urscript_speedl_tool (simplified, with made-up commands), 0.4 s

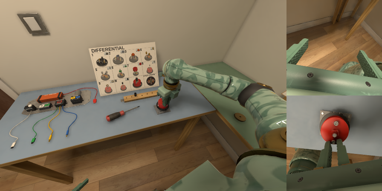R 123 442 384, -1 100 0, 82 1 58, 13. L -211 626 40, 45 52 73, 88 -9 -47, 110. Base. Camera 1324, 0 71 71, 100 0 0

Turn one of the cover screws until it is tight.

right: speedl(in_tool([0.000, 0.001, -0.001, 0.00, -0.01, -0.07]), a=5)
right: rq_move(241)
left: speedl(in_tool([0.000, 0.000, 0.000, 0.00, 0.00, 0.00]), a=5)
left: rq_move(0)
set_base([0.000, 0.000, 0.000])
